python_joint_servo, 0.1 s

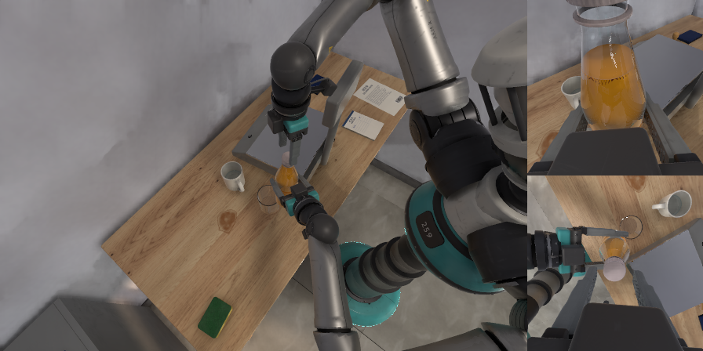R joints -20 131 34 119 -53 78 -151, 320 -219 399, 1 0 -100, 26 -96 0, 47. L joints 64 16 -90 113 -146 37 -145, 323 -232 244, 21 -85 -48, -97 -24 0, 60. Torso joints 298. Camera 389 118 893, -1 -50 -87, -99 12 -6
right.servo_j([-0.345, 2.288, 0.589, 2.070, -0.921, 1.370, -2.639])
right.gripper.move(0.047)
left.servo_j([1.118, 0.279, -1.579, 1.967, -2.551, 0.640, -2.532])
left.gripper.move(0.060)
torso.move(0.298)

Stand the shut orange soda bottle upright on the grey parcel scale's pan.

right.servo_j([-0.360, 2.270, 0.566, 2.115, -0.960, 1.327, -2.614])
left.servo_j([1.120, 0.281, -1.577, 1.971, -2.550, 0.642, -2.530])
left.gripper.move(0.053)
